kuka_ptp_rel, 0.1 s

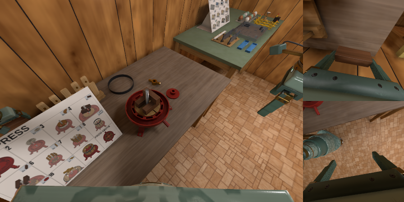R joints 103 80 -88 122 -124 119 138, 365 -371 323, 1 1 -100, 70 -71 0, 110. L joints 73 79 -108 66 97 -39 46, 400 691 77, 27 25 -93, -65 76 2, 99. Torso joints 382. Base. Camera 126 1 631, 60 1 -80, 1 -100 0

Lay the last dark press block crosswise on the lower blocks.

L: PTP_REL {A1 2.47, A2 2.60, A3 2.17, A4 3.23, A5 -0.49, A6 -5.12, A7 1.68}
L: GRIP(89.1)
